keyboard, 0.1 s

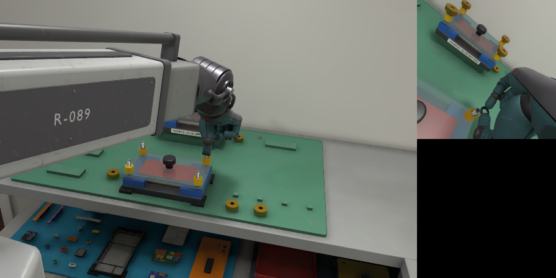R 32 450 782, 0 100 0, 30 0 96, 0, tips 18 35 105, 19 59 104, 7 32 74, -8 29 67, -17 31 59. Base. Camera 536, 3 47 88, 100 -5 0

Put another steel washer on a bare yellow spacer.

> a2 f1 w1
